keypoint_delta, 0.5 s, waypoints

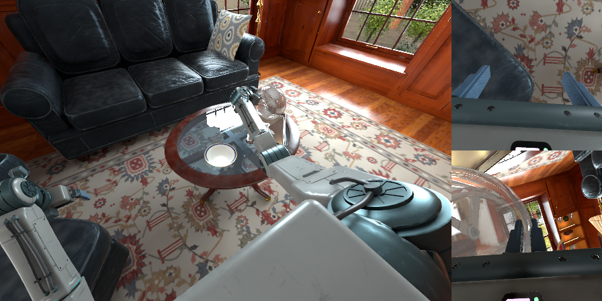R 178 477 886, 56 34 75, -72 -24 65, 9. L -514 525 256, -23 91 35, 83 0 55, 110. Camera 1047, 0 72 69, 100 0 0

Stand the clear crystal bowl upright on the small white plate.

R434443451451605432475609428 L500500499500499501500499501
